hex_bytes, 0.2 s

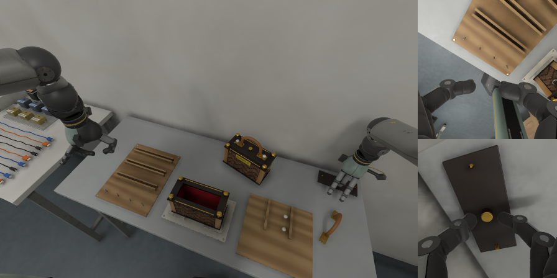R 563 728 413, 0 100 0, -60 0 -80, 26, tips 0 -23 145, 23 101 131, 0 21 147, -23 98 133. L -361 507 384, 0 100 0, 98 0 18, 25, tips 0 22 129, 23 -98 133, 0 -21 131, -23 -103 129. Base. Camera 760, 0 75 66, 100 0 0

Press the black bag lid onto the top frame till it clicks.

7FE7F78458008007F0CA2800800800800800800800800800800800800804800802800800800CC1800800800800800800800800800800800800800800800
